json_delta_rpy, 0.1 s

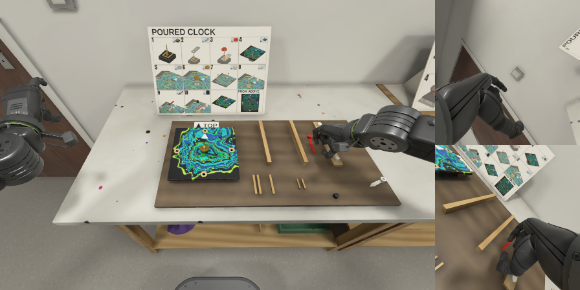R 472 -298 68, 0 0 -100, 98 19 0, 14, tips 14 21 90, 14 58 92, 5 37 62, -8 34 56, -18 33 50. L 505 405 216, 77 27 -57, -54 -19 -82, 45, tips 13 0 102, 13 -79 103, 5 -37 62, -8 -34 55, -18 -33 51. Base. Head 0 50. Camera 129 0 497, 64 0 -77, 0 -100 0

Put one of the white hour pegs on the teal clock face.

{"right": {"position": {"x": -0.5, "y": -12.7, "z": -6.5}, "rotation": {"roll": 0.0, "pitch": 0.0, "yaw": 1.8}}, "left": {"position": {"x": -0.1, "y": -0.4, "z": 0.2}}}
